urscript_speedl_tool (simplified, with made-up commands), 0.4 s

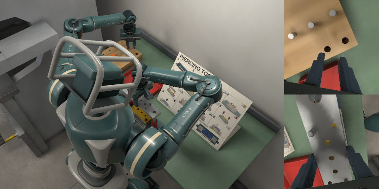R -28 1003 715, 0 100 0, -74 0 -67, 52. L -88 1027 1122, 0 100 3, 100 0 4, 26. Base. Camera 1160, -2 80 60, 100 2 0

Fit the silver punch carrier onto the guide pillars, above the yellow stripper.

right: speedl(in_tool([0.001, -0.001, 0.002, 0.00, 0.01, 0.00]), a=5)
right: rq_move(158)
left: speedl(in_tool([0.164, -0.035, 0.042, -0.01, -0.08, 0.00]), a=5)
left: rq_move(196)
set_base([0.000, 0.000, 0.000])
